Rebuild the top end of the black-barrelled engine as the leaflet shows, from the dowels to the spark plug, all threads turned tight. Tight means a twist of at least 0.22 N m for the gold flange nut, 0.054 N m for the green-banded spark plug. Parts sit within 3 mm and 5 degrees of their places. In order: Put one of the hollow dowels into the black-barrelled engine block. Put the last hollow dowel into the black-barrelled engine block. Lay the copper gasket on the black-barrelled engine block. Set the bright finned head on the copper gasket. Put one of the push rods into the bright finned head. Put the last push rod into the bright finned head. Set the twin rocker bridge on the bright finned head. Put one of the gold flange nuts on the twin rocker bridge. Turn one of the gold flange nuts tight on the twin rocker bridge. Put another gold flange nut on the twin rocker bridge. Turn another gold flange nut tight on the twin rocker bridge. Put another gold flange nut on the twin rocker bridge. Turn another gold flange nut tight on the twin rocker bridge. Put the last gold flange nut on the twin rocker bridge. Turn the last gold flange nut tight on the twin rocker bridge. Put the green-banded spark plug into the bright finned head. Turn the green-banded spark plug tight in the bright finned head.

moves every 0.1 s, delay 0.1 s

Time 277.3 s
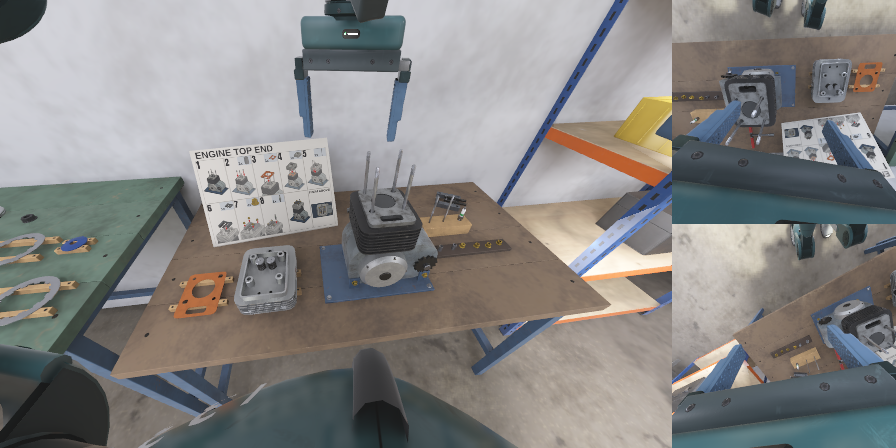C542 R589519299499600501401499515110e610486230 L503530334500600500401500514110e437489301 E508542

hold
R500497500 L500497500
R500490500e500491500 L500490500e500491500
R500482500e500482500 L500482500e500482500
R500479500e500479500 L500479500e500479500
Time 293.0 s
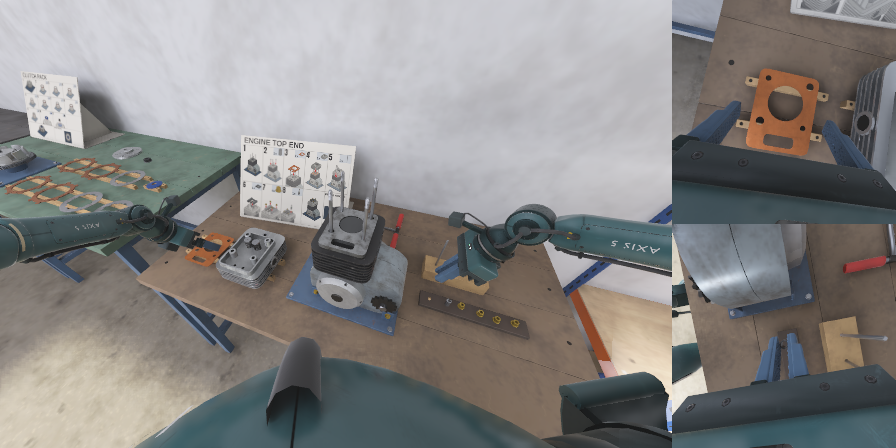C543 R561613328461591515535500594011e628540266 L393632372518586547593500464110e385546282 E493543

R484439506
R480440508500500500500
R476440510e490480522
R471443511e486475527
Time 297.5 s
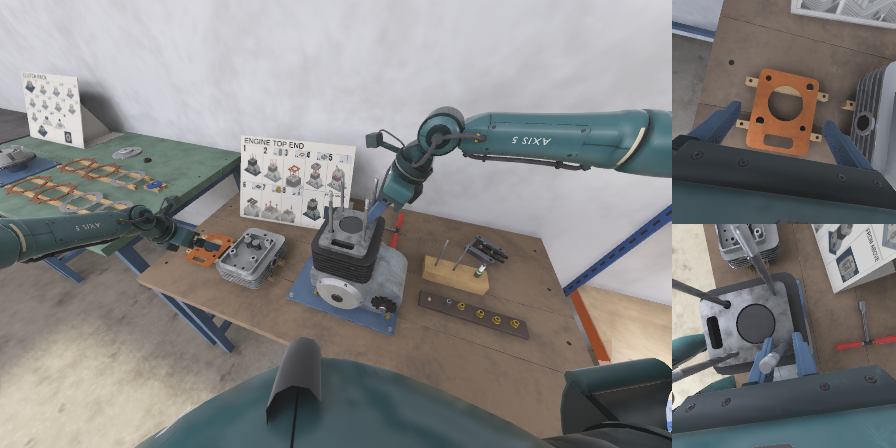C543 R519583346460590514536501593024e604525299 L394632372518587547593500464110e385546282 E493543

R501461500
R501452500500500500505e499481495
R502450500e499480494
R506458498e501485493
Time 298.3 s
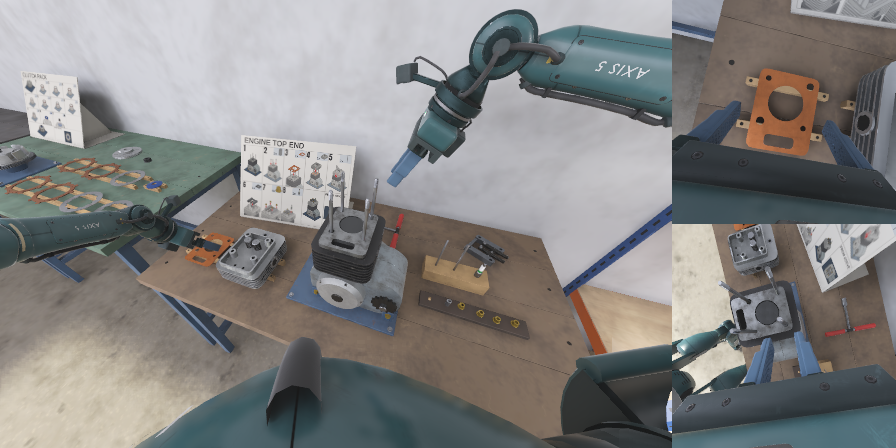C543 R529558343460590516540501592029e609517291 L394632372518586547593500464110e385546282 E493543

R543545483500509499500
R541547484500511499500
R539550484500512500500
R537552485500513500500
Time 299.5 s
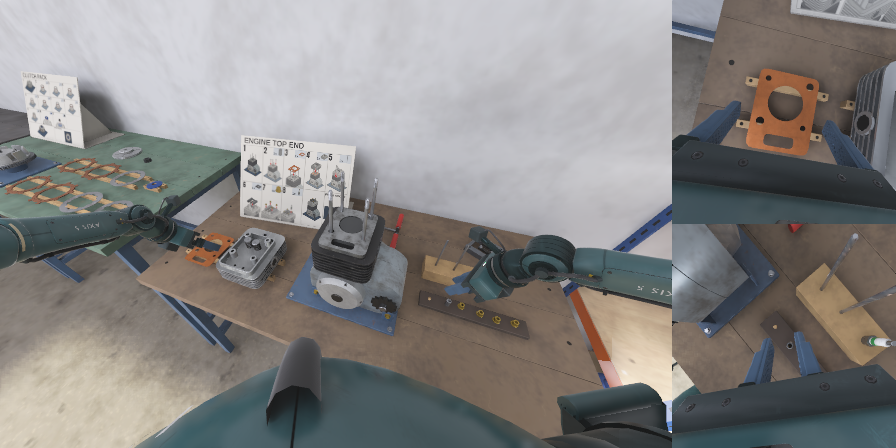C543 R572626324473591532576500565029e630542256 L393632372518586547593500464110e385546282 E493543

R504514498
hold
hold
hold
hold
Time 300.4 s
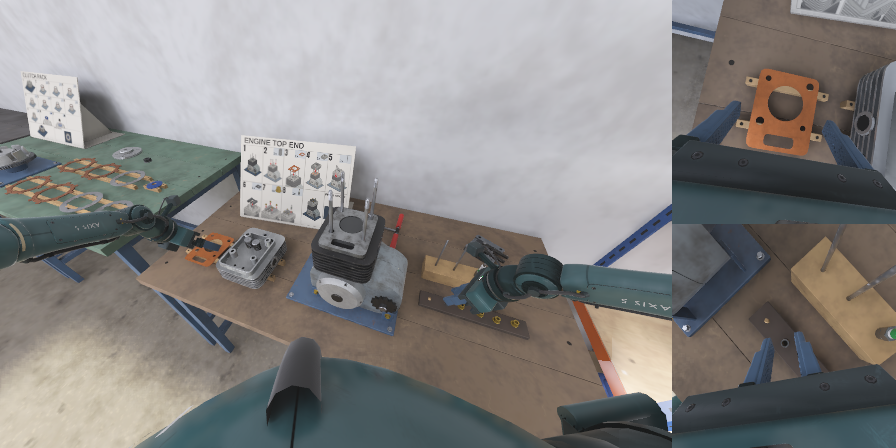C543 R574635323473591532577500563029e629543259 L394632372518587547593500464110e385545282 E493543

R499509500
R500506500
R500503500
hold
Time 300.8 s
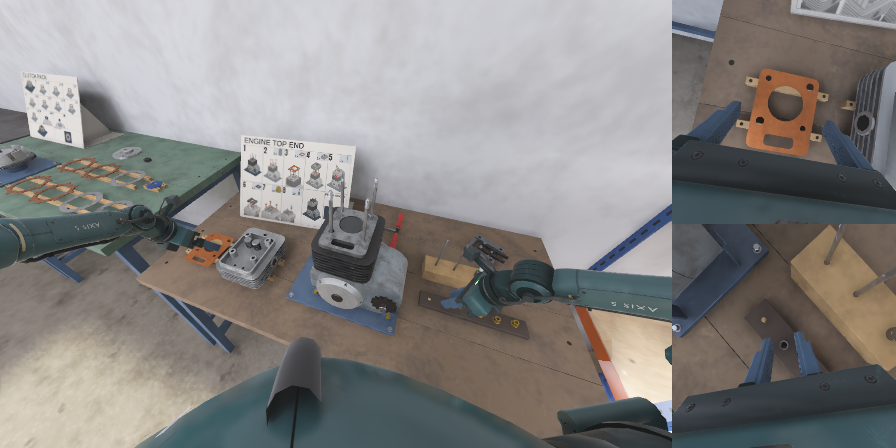C543 R574639323473591532577500563029e629544261 L394632372518586547593500464110e385545282 E493543

hold
R500500500500500500479
hold
hold
hold
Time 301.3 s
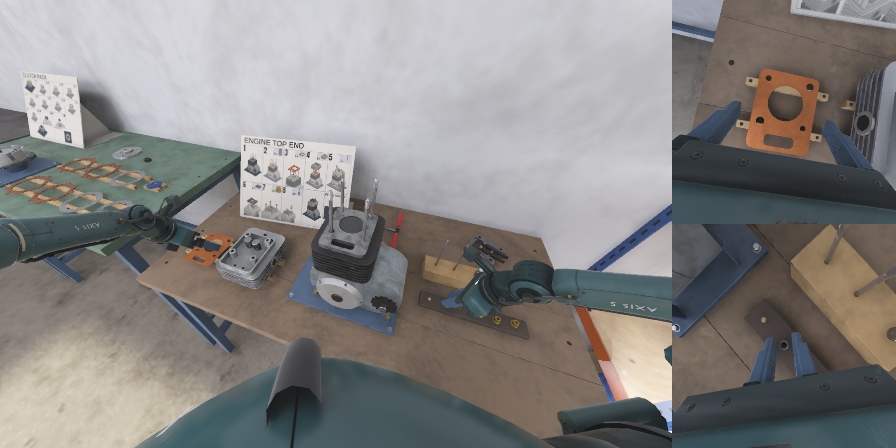C543 R574639323473591533577500563017e629544262 L394632372518586547593500464110e385546282 E493543

hold
hold
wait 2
R500489500
R500476500500502500500
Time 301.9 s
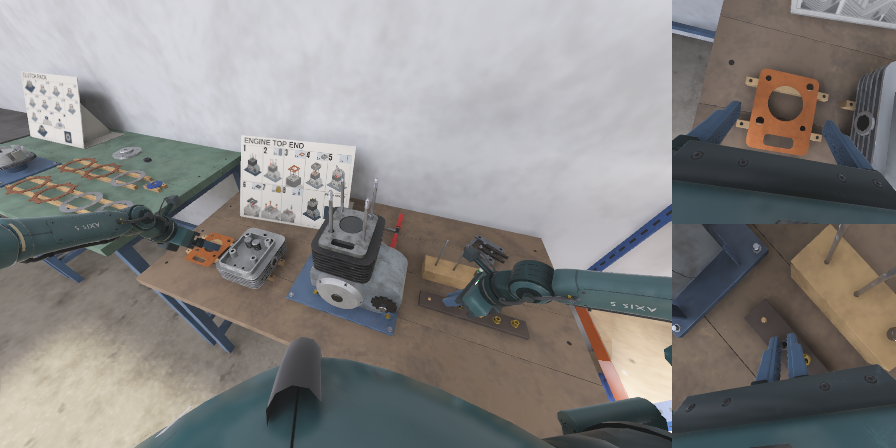C543 R574639323473591532577500563010e629544262 L394632372518587547593500464110e385545282 E493543

R499461500500505500500
R496448501500508500500
R491440502500510500500
R487438502500512500500
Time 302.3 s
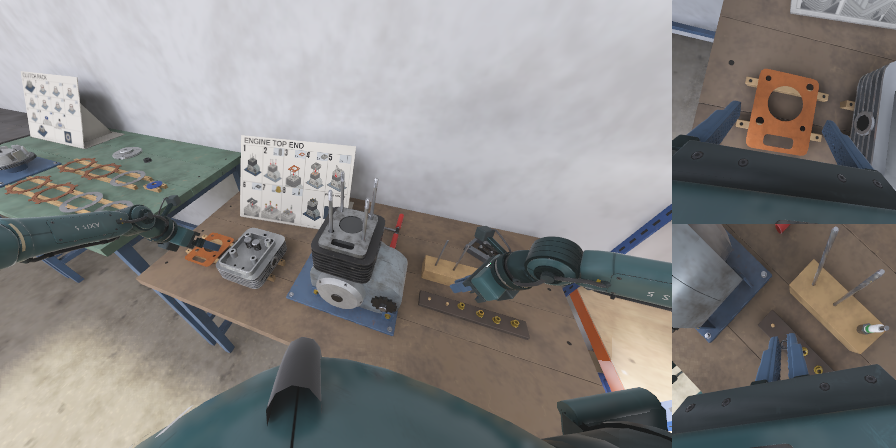C543 R572619324476591535583500556010e631542253 L394632372518586547593500464110e385546282 E493543

R482438503500514500500
R478439505500515500500
R473441506500517500500
R470444506500518500500
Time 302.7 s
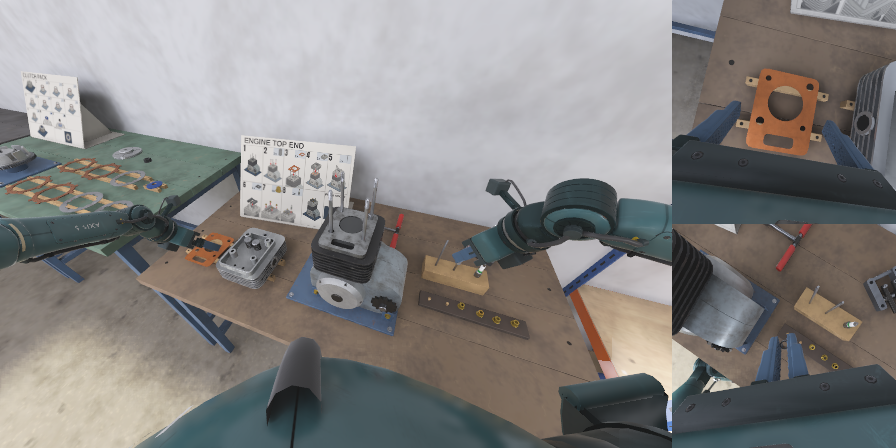C543 R564592326484591539593501537010e630540254 L394632372518586547593500464110e385546282 E493543

R466445506500519500500e480474554
R463448507500520500500
R459450507500520500500
R455454507500519501500
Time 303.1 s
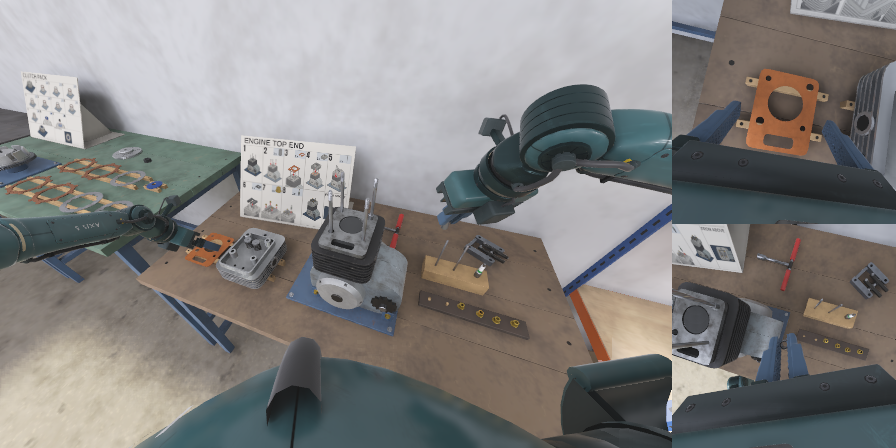C543 R548568329496591541600500509010e622530277 L394632372518586547593500464110e385546282 E493543

R452458508500518501500
R449463508500517501500e442460538
R444469508501515501500
R441476508501513500500
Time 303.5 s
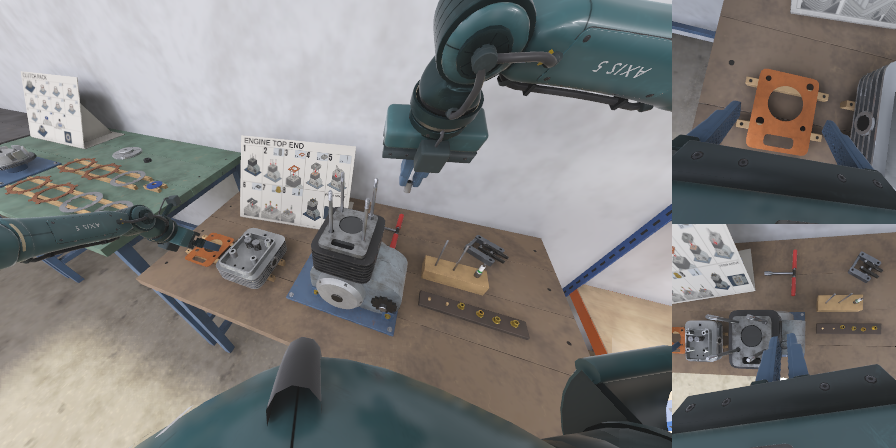C543 R527550332506591541598501482010e600513298 L394632372518587547593500464110e385546282 E493543

R440489508500511500500
R443501508500510501500
R458509507500507501500
R473511504501504501500
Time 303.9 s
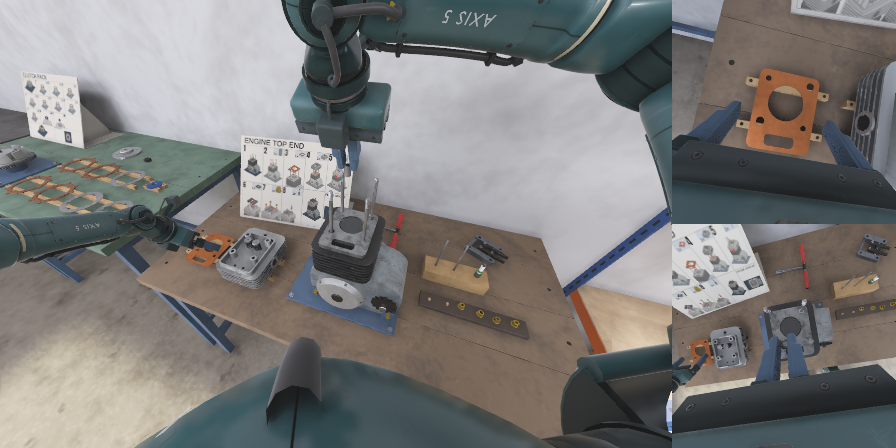C543 R502547336514591539594501465010e571504308 L394632372518587547593500464110e385546282 E493543

R487508502
hold
hold
hold
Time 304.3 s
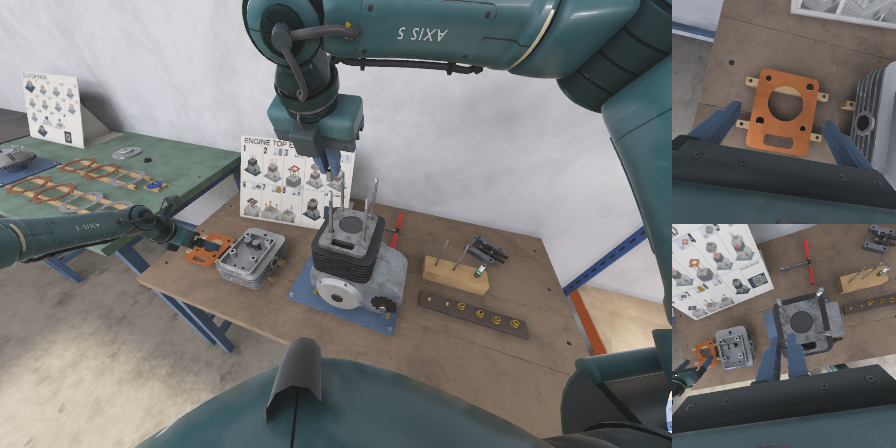C543 R497549337514591539593501463010e563505310 L394632372518586547593500464110e385546282 E493543

R500506500499500500500
R500512500499500499500
R501513500
R500512500
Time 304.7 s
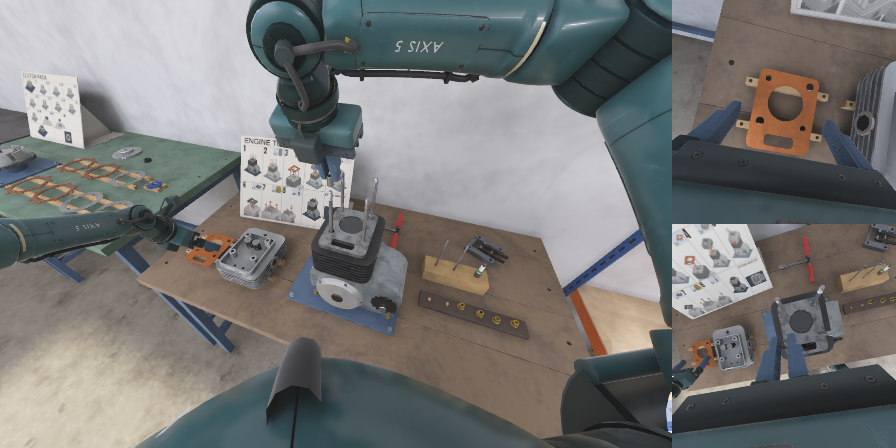C543 R497553337515591538593500463010e563506310 L394632372518586547593500464110e385546282 E493543

R500512500
R500512500
R500518500
R500524500
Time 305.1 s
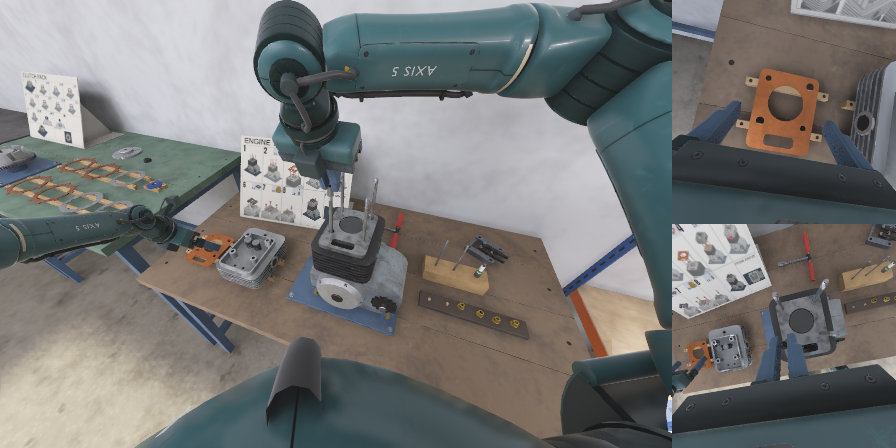C543 R497558337515591539593500463010e563508312 L394632372518586547593500464110e385546282 E493543

R500527500
R500527500
R500528500
R500528500e499511504
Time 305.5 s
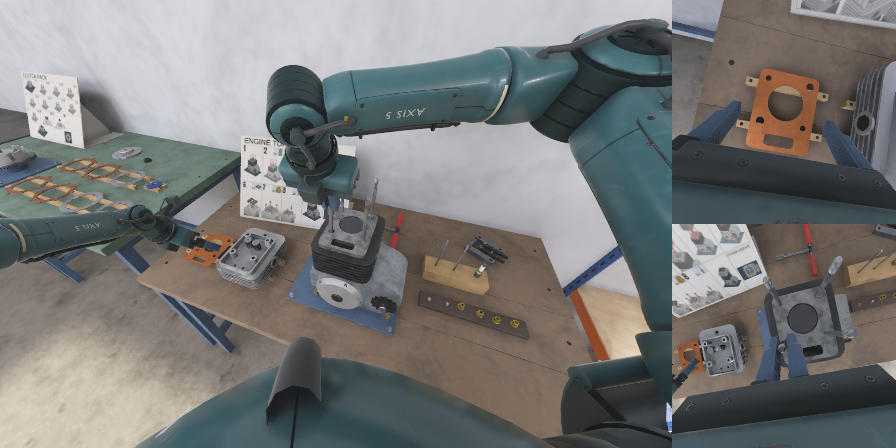C543 R497570337515591538593500463010e563513314 L394632372518586547593500464110e385546282 E493543

R500524500e499508503
R500519500
R500515500
R499510500
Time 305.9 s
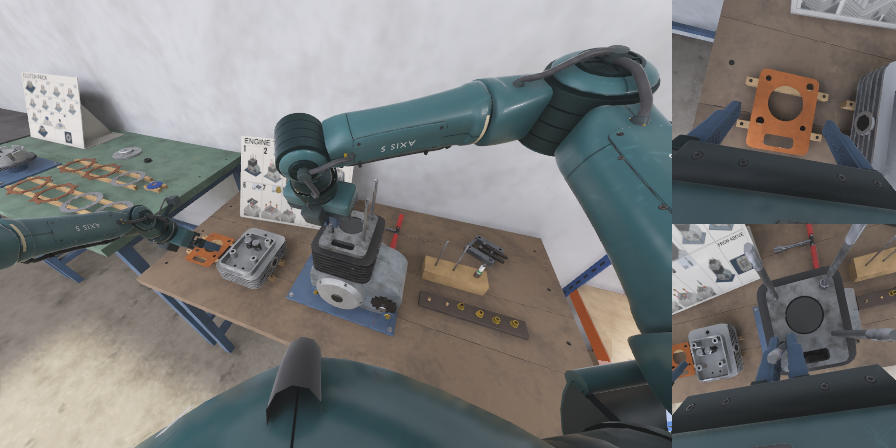C543 R497581337515591538593500463010e563518315 L394632372518586547593500464110e385546282 E493543

R500507500
R500507500
hold
hold
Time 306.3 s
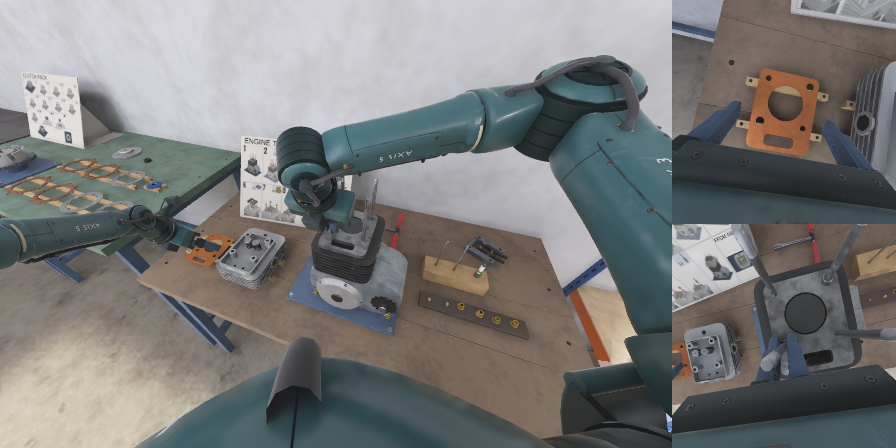C543 R497583337515591539593500463010e562520316 L394632372518586547593500464110e385546282 E493543

hold
R500502500499500501514
hold
hold
hold
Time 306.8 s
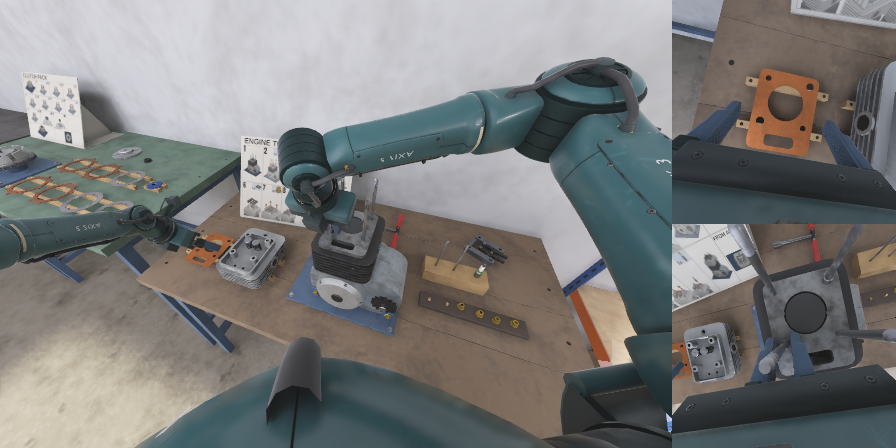C543 R497584337515591538593501463024e563520316 L394632372518587547593500464110e385546282 E493543

hold
hold
R500491501 L501507500
R500481501 L501515501500499500500
R500470500 L501518501
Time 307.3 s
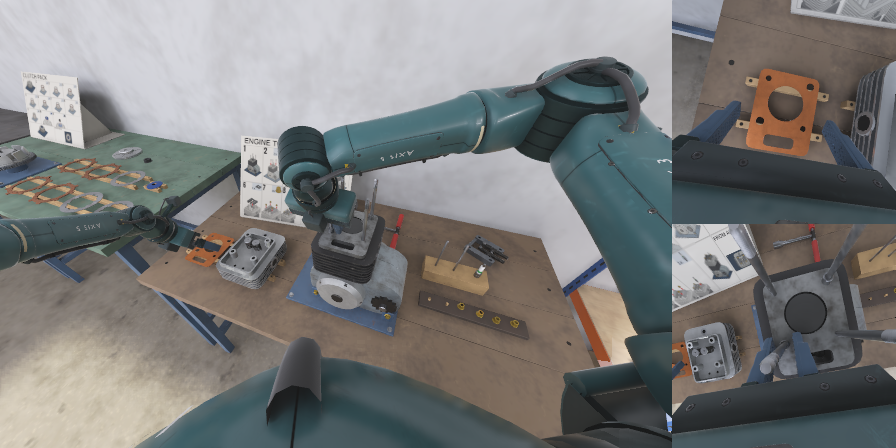C543 R497582337514591538593501463024e563519316 L394633372518586547593500464110e385547282 E493543

R501462500500500499500 L501516500500499499500
R501458500 L501511500
R501459500 L501507500500500500484
R501468500 L501503500
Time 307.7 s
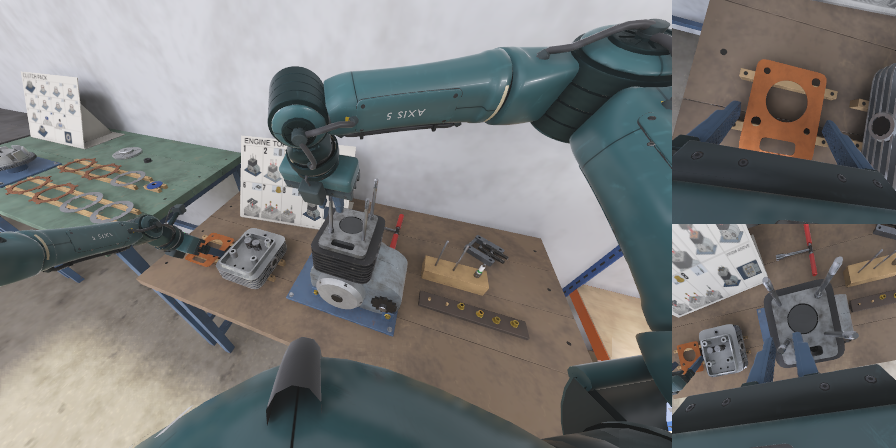C543 R497567337515591538593500463024e564512313 L394640372518586547594499466110e387552283 E493543

R501478500
R500490500
hold
L499500501500500500493
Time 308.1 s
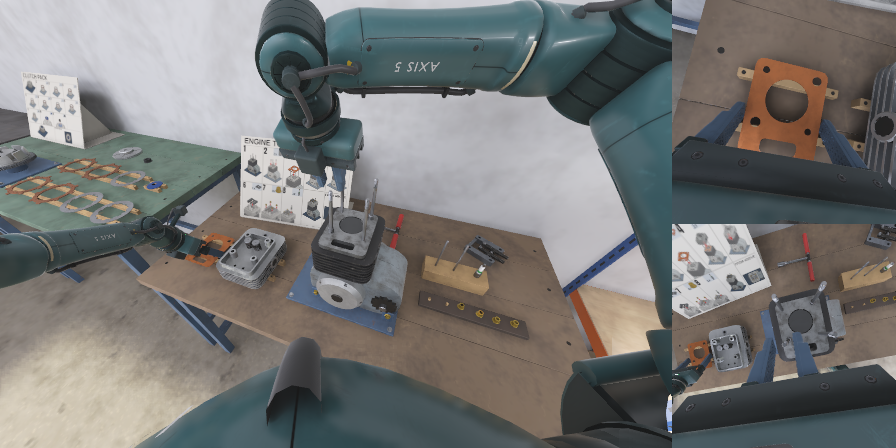C543 R498556337515591538593500463024e564508311 L394641372518587547594499466100e388553284 E493543

R500500500
L500500500
hold
R501499501500500500496 L500498500
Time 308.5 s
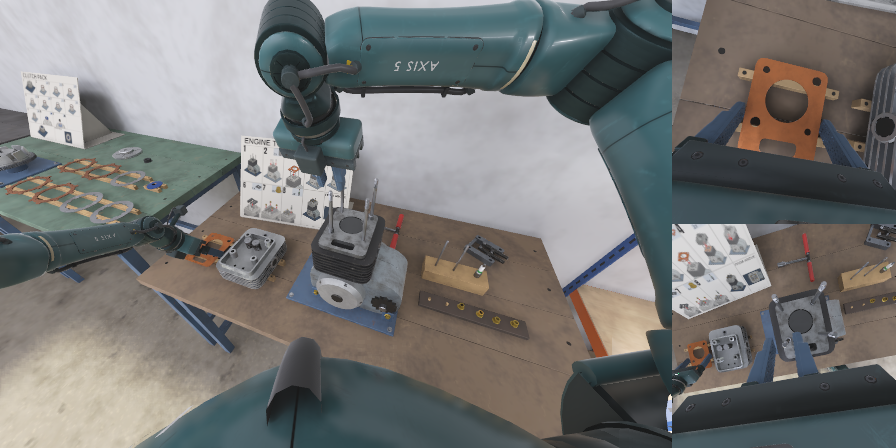C543 R498556337515591538593500463024e564508311 L394641372518587547594499465100e388553284 E493543

R508495502 L500490500
R518489504499500501500 L501478500
R532486506497500501500 L507463498e488473492
R545488509495500501500e542501489 L512452496e485469487
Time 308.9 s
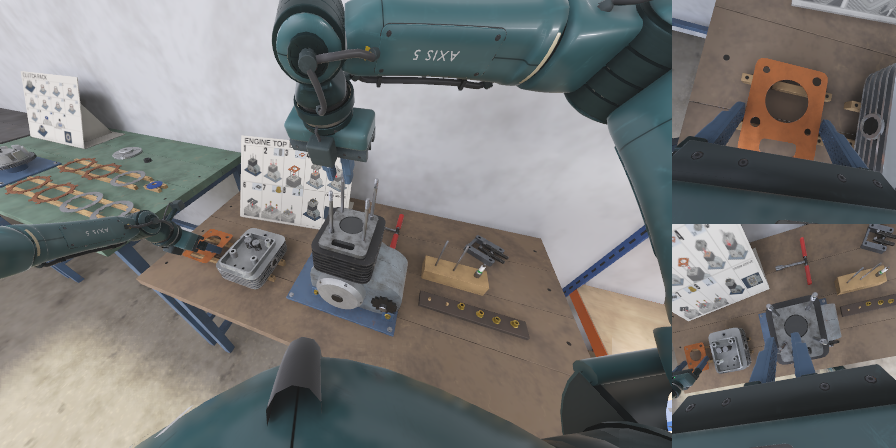C543 R503553338514592537593501463020e568507311 L395634372518587547594499466100e386549283 E493543

R553498510494500502500e550507486 L520447494e486470485
R557509511494500502500 L527444492e488470485
R555521511493499502500 L533445490e491472486
R552528510491499503500 L536447489e495473489
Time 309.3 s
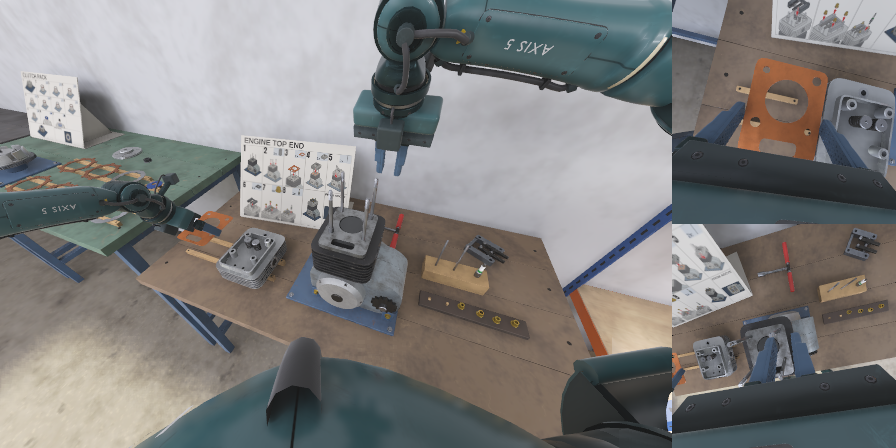C543 R527554343511595529593501464020e588511305 L404610369517586547594500466100e380535277 E493543

R549534509491500503500 L538450489
R546539509491500503500 L541452488499501499500
R543542508491500502500 L543454487
R541544508491500502500 L545456487
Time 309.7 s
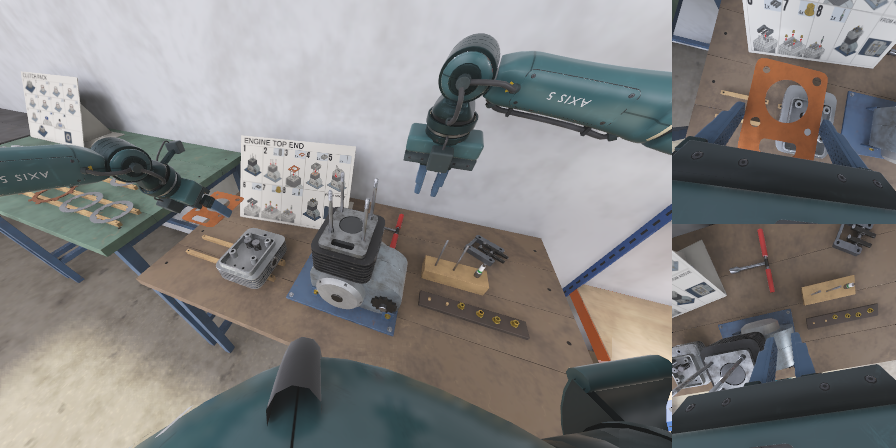C543 R548570346505599515593500464020e605522297 L421588363518587547594500465100e379523273 E493543

R538545507492500503500 L547458486
R537546507494500502500 L548460485e516472505
R535545507495500502500 L549461485
R530542506495500502500 L550463485
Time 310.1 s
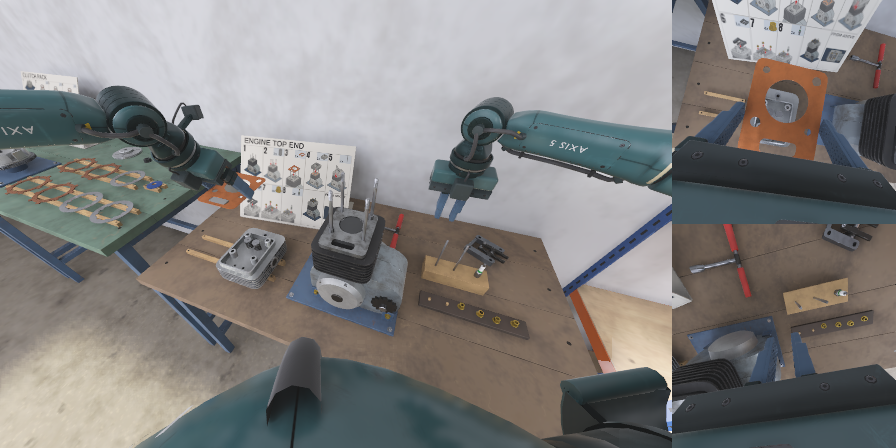C543 R565590349502600504593500464020e613532291 L442570357517587547594500465100e384512274 E493543

R523533504497500501500 L552466484
R515522503498500500500 L553469484
R507510501 L554472483e532474509
L556475483e536474508
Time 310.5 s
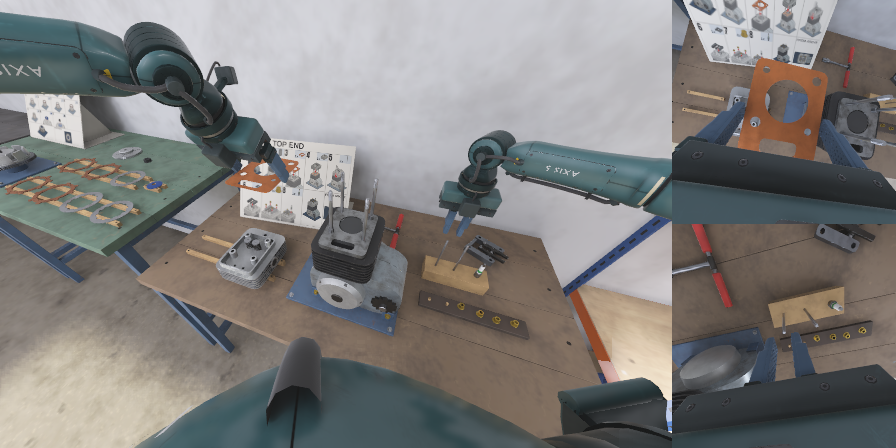C543 R574603350500600499593499464020e615538289 L465555349518587547594500465100e395501277 E493543

R500500500 L557481482e539478509
L558486481
L557495482
L553503483
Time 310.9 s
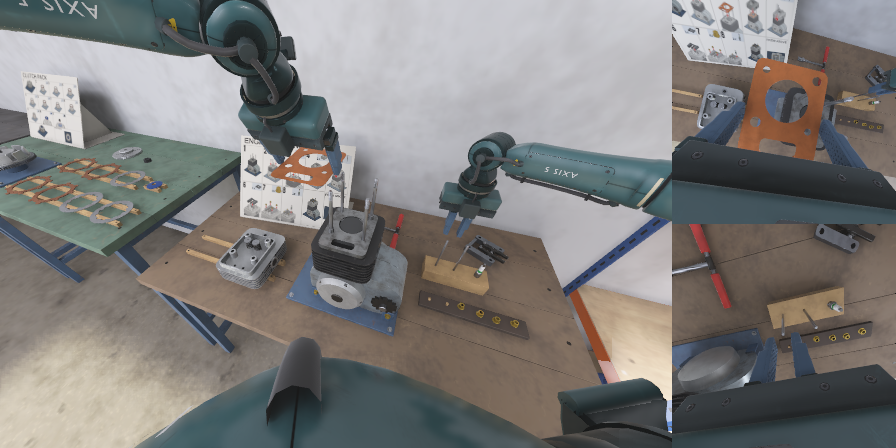C543 R574603350500600500593499464020e615538289 L490548341517587547594500465100e412491281 E493543

L540507487
L526507492
L513504496
hold
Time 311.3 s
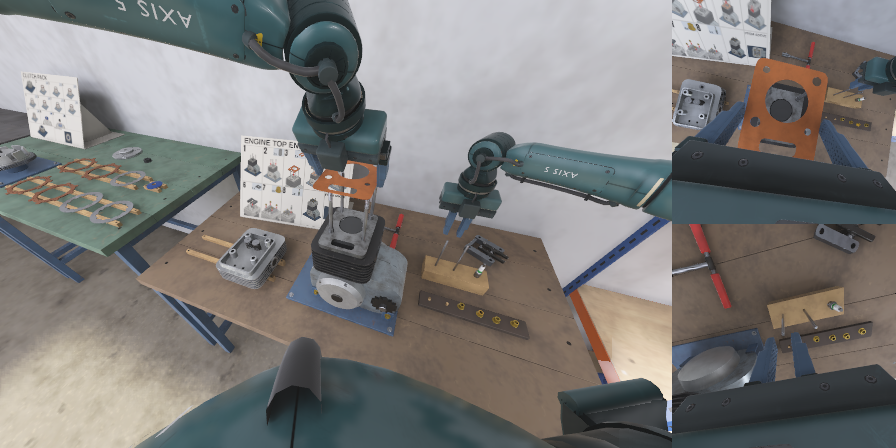C543 R574603350500600500593499464020e615538289 L505551336518587547594500465100e426488285 E493543

hold
hold
L499505498
L499510497501500501500
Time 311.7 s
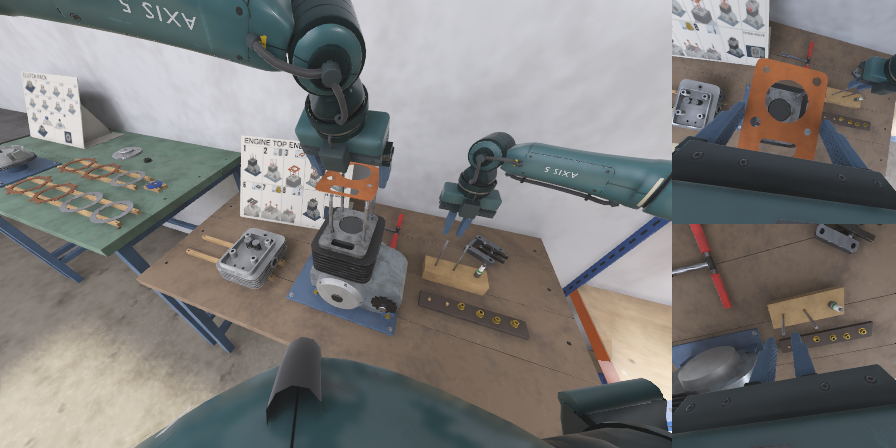C543 R574603350500600500593499464020e615538289 L506551335518587547594500465100e427488285 E493543

L499512498
L500512498
L500511500
L500510500e503500501
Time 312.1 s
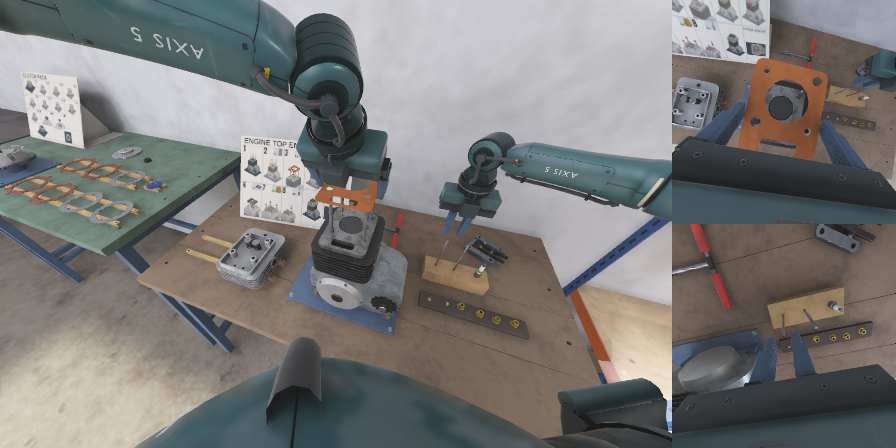C543 R574603350500600500593499464020e615538289 L505556335517586547594501465100e428489285 E493543

L500512499e503501501
L500515499e503503503
L500521500e504505505
L500524500
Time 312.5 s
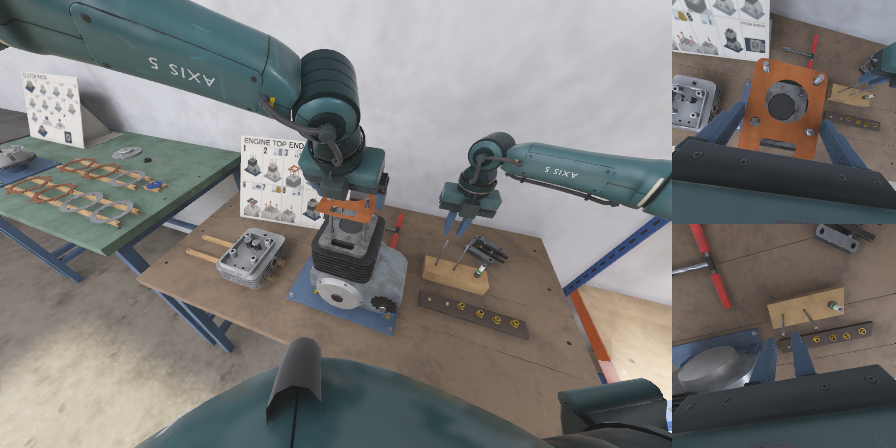C543 R574603350500600500593499464020e615538289 L505562335517586547594501465100e429490286 E493543

L500524499
L500524499
L499522500
L499518499
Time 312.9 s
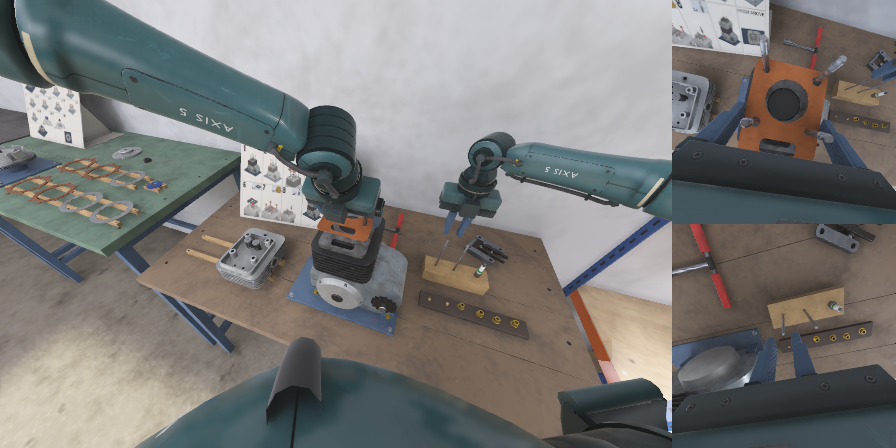C543 R574603350500600500593499464020e615538289 L505573335517586548594501465100e431493289 E493543

L500511499
hold
hold
hold
L500503500499500499500
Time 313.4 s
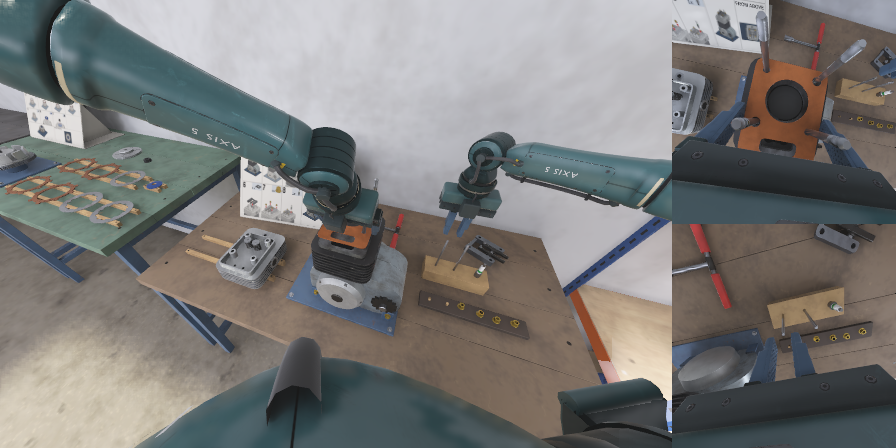C543 R574603350500600500593499464020e615538289 L505577335517586548594501465100e433495291 E493543

L500507500
L500507501
L500505500
L500504500
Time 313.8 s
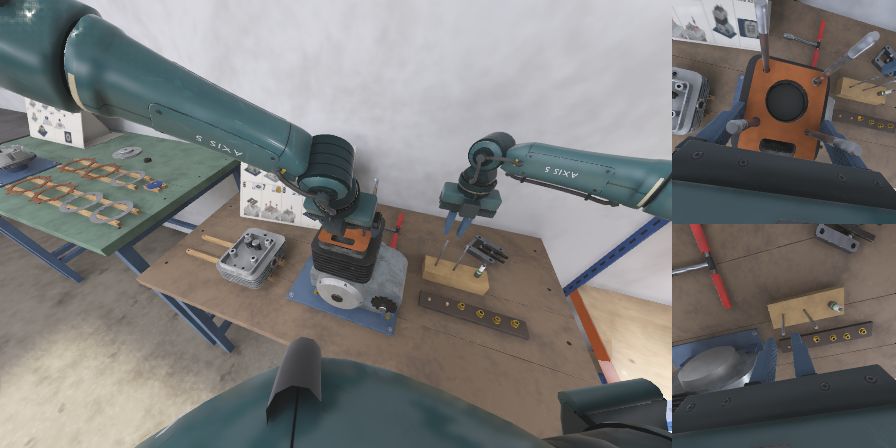C543 R574603350500600500593499464020e615538289 L506580335518587547594500465100e433496292 E493543

L500504500
L500503500
L500503500
hold
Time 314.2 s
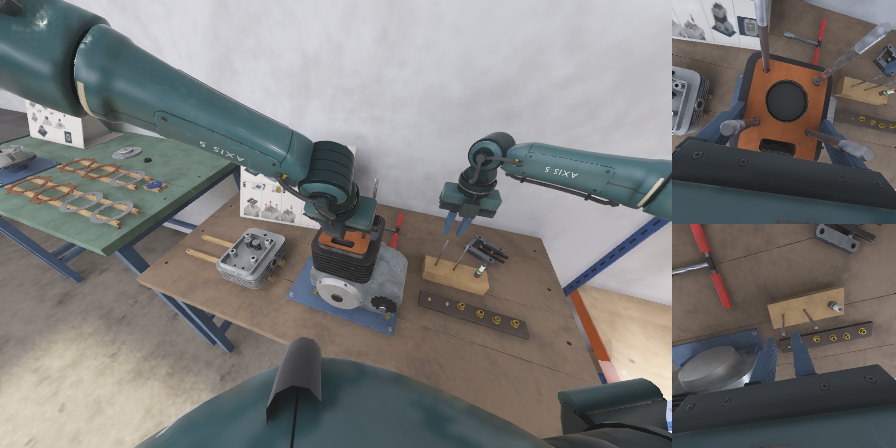C543 R574603350500600500593499464020e615538289 L506582335518587547594500465100e433497293 E493543

hold
L500501500499500500510
hold
hold
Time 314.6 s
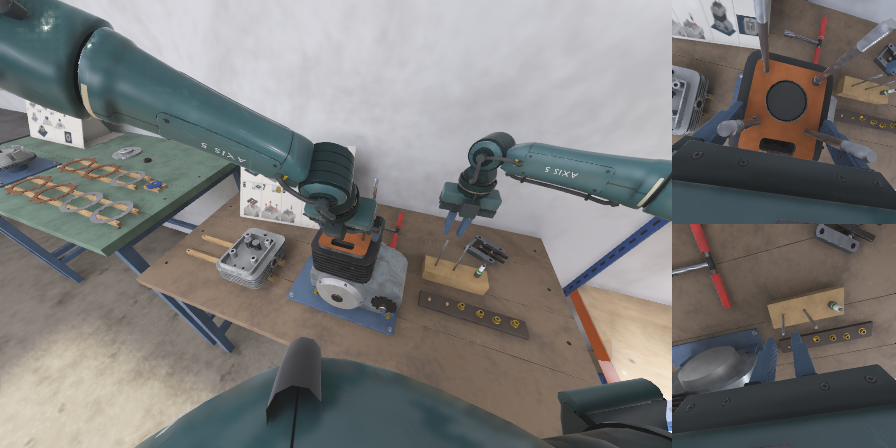C543 R574603350500600500593499464020e615538289 L506582335518587546594500465109e433497293 E493543

hold
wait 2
L500489500e499493495
L500476500e496488491
L500462501e491485488
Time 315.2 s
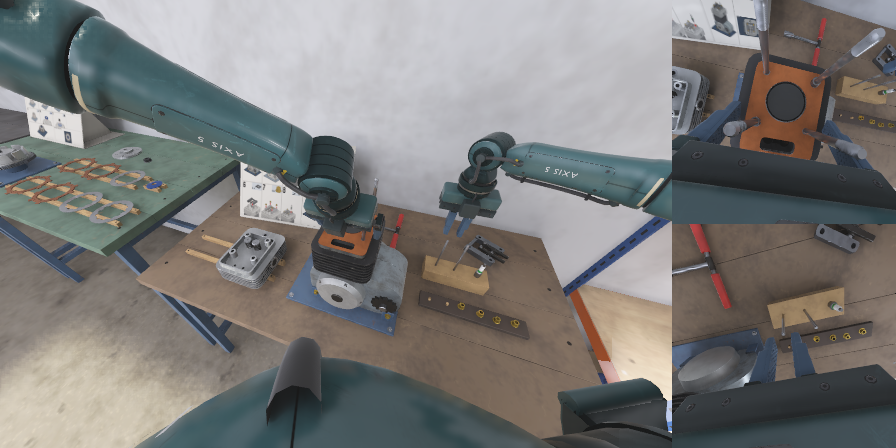C543 R574603350500600500593499464020e615538289 L506579335518587546594499465110e433496292 E493543

L500452501
L499447502
L496446502
L484453507498500501500
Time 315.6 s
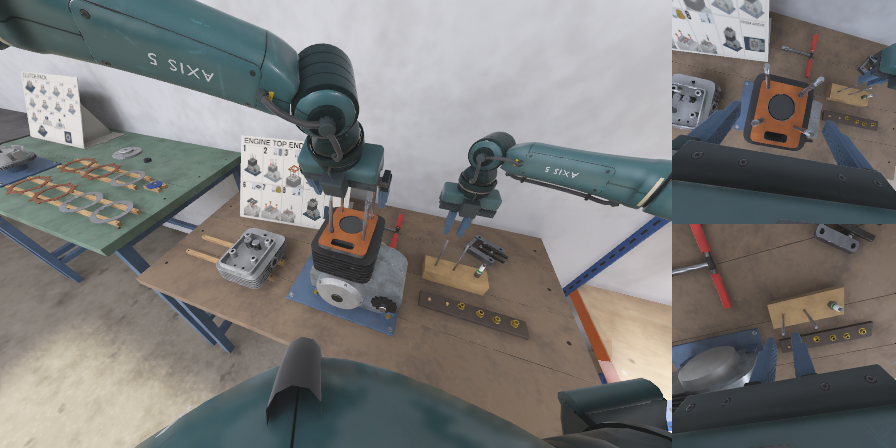C543 R574603350500600500593499464020e615538289 L505558335518587546594500465110e428490287 E493543

L470465512496500502500
L456483517495500502500
L445500520493500502500
L442517520492500503500
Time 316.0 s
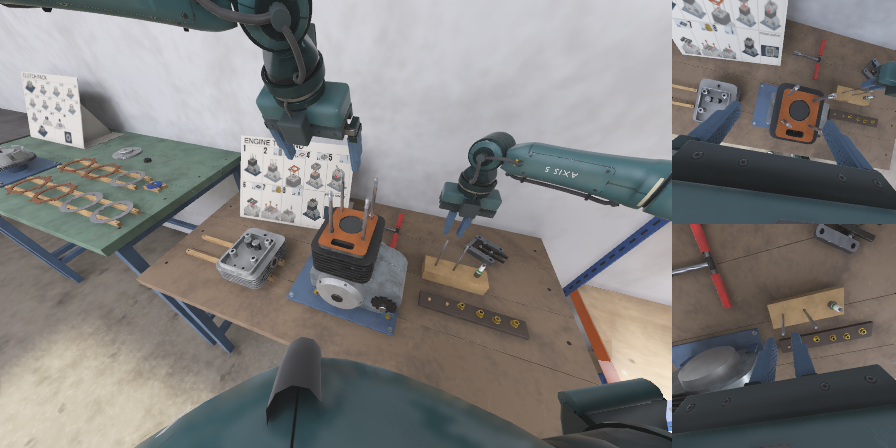C543 R574603350500600500593500464020e615538289 L490545341516590540594500465110e418490283 E493543

L446528519492500503500e474519502
L451537517491500504500
L454543515491500504500
L458548513490500504500
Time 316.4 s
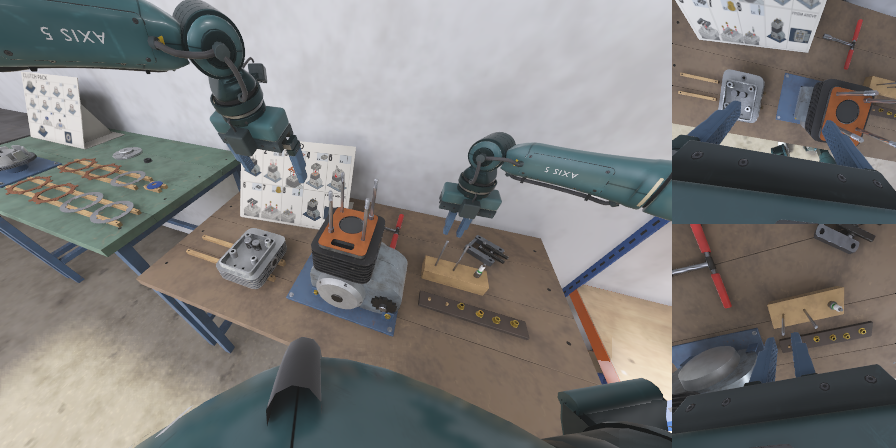C543 R574603350500600500593500464020e615538289 L467559349511595528593499464110e406499284 E493543

L461551511490500504500
L466553510491500504500
L469555509492500504500
L472558508492500504500e503529513
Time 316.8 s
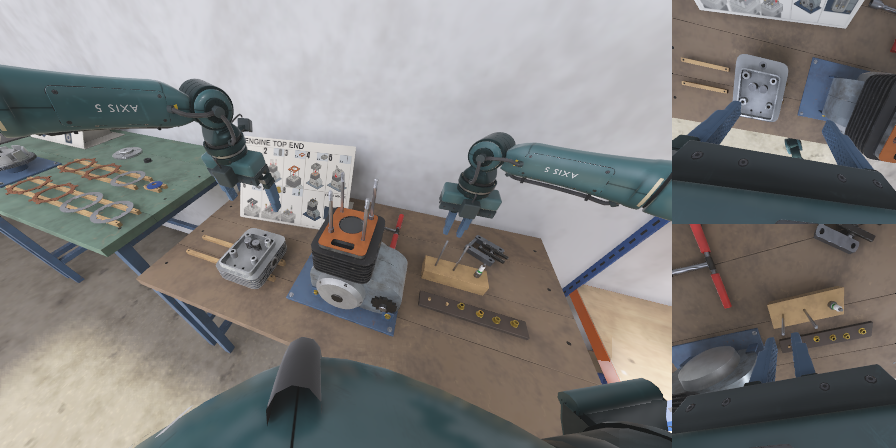C543 R574603350500600500593499464020e615538289 L450582354506599513593499464110e401511289 E493543

L475558507493500503500e506529513
Re499497501 L479557506494500503500
L482553505495500502500
L487541503497500501500
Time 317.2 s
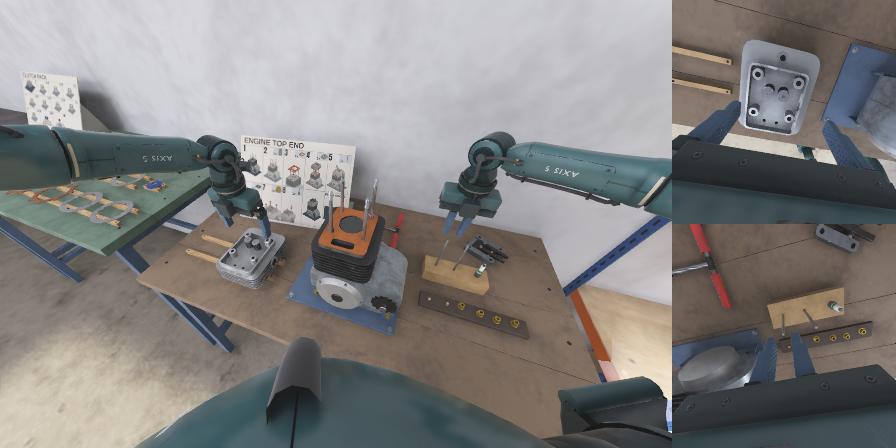C543 R574603351500600500593500464020e615538289 L440607357501600502593500464110e404525295 E493543

L491528502499500501500
L497513502500500501500
L500504501
hold
